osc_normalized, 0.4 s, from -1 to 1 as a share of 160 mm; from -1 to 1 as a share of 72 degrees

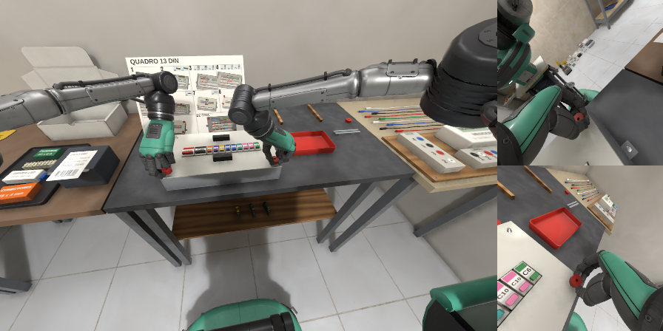R 492 -157 76, 1 0 -100, 11 -99 0, 12, tips 8 35 122, 24 65 126, 6 59 124, -10 43 56, -22 42 51. L 499 172 77, -1 1 -100, 97 -23 -1, 9, tips 20 -35 123, 23 -55 122, 8 -64 125, -10 -43 56, -22 -42 51. Base. Head -9 38. Camera 142 -12 427, 69 -12 -72, -15 -99 2

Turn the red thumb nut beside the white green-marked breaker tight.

[-0.004, 0.001, 0.003, -0.001, 0.003, -0.042, 1.00, 0.014, -0.002, -0.003, 0.000, 0.000, 0.000, 0.000, 0.000, 0.000, 0.000, 0.000, 0.000, 0.000, 0.000, 0.000, 0.003, -0.002, -0.003, -0.003, -0.005, -0.034, 0.99, 0.000, 0.000, 0.000, 0.005, -0.009, 0.002, 0.000, 0.000, 0.000, 0.000, 0.000, 0.000, 0.000, 0.000, 0.000, 0.000, 0.000, 0.000, 0.000, 0.000]
